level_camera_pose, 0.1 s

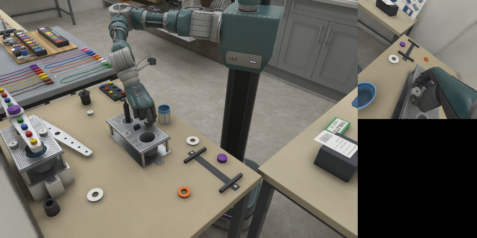R -118 569 749, 1 100 1, 57 0 -82, 17, tips 16 32 124, 24 63 125, 6 65 126, -10 40 59, -21 41 53. Base. Camera 1458, -1 60 80, 100 1 0
R471642437501600501557500418017t500500500i500500500m500500500r500500500l500500500 B500500500

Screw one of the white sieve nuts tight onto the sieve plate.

R470642437501600501526501403002t500509497i499494499m500492497r500501498l500500499
